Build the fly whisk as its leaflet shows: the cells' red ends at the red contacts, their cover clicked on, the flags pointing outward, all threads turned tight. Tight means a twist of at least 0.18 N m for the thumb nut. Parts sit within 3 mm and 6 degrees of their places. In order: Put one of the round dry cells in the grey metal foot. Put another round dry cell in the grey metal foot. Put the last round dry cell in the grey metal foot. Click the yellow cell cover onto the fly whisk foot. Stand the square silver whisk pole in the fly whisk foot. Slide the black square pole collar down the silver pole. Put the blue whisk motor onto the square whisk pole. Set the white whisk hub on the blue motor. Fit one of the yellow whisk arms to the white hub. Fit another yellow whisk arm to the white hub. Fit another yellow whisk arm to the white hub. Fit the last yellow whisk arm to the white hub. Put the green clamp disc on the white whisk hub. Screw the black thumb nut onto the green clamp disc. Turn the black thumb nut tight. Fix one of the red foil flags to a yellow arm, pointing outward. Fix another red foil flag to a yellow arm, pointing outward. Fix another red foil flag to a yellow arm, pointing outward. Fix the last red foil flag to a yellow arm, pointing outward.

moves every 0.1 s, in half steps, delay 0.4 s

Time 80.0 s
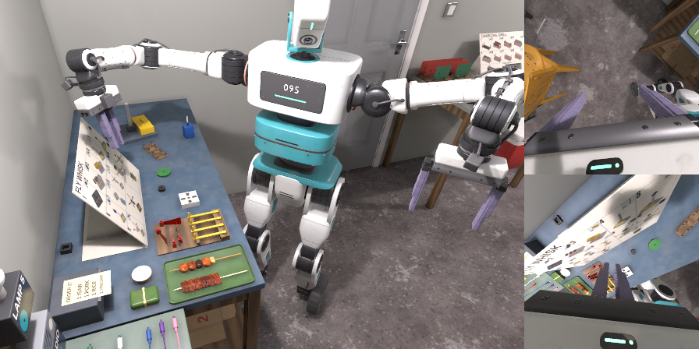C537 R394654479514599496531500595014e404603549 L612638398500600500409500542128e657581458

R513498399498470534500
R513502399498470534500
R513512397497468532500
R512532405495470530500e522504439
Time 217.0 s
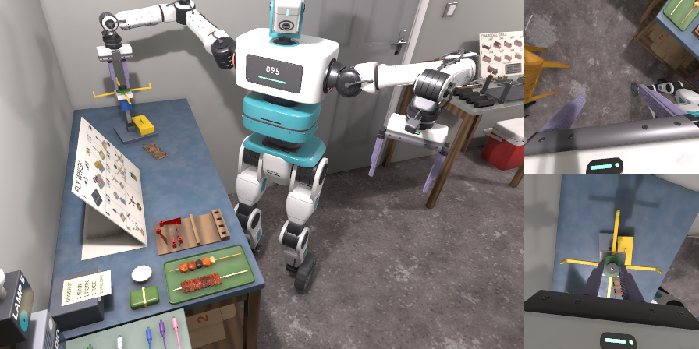C537 R357660605500600500577500564037e425588637 L596638431500600500411500545128e643582489

R500500502500388500500e501512504
R500500500500388500500
R500500500500388500500
R500500500500388500500e500512502
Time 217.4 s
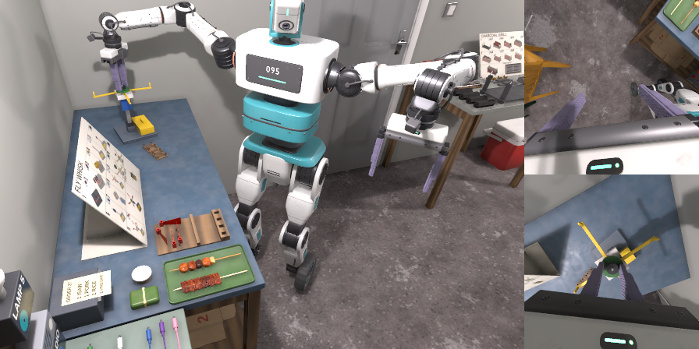C537 R357660606500600500501500600037e424590638 L596638431500600500411500545128e643581489

R500500500500388500500
R500500500500388500500
R500500500500386500500e500510502
R500500500500386500500
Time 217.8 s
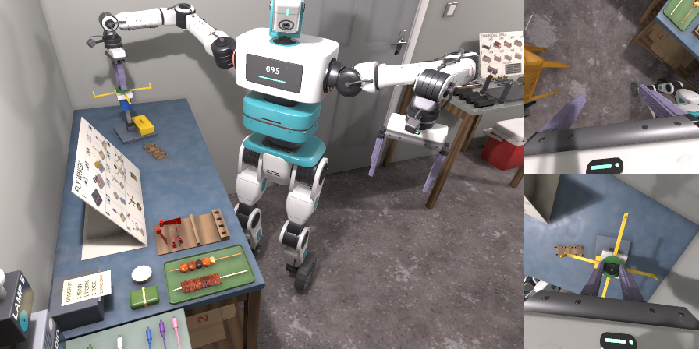C537 R357660606500600500425500566037e424593638 L596638430500600500411500545128e643581489

R500500500500388500500
R500500500500388500500e500510502
R500498500500388500500
R500500500500388500500
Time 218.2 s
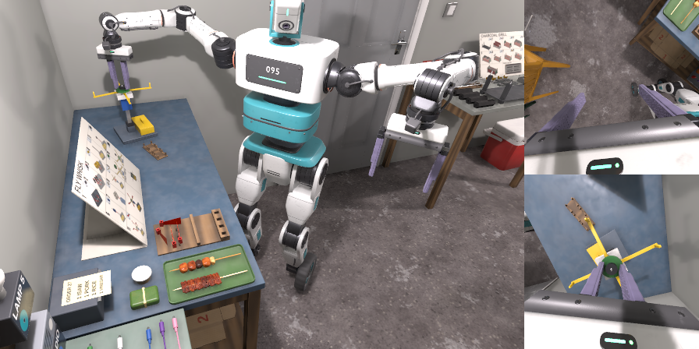C537 R357660606500600500401500486037e424595639 L596638431500600500411500545128e643581489

R500500500500386500500e496510499
R500500500500390500500
R500500500500406500500
R500500500500428500485
